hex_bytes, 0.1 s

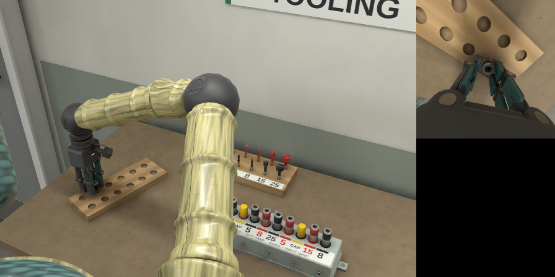R -367 895 1085, 0 100 0, -47 0 -88, 29. Base. Camera 942, -1 56 83, 100 2 0

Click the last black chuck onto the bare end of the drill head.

7FB7FF804800800800FDB800800800
